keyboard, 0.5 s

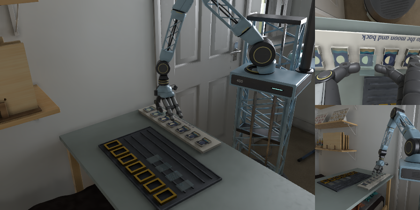R 14 819 1585, 0 99 -12, 59 -10 -80, 36, tips 0 -31 158, 30 117 164, 0 28 160, -30 115 165. Base. Camera 882, -1 43 90, 100 3 0

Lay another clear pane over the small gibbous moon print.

> d1 f9 w3 x3
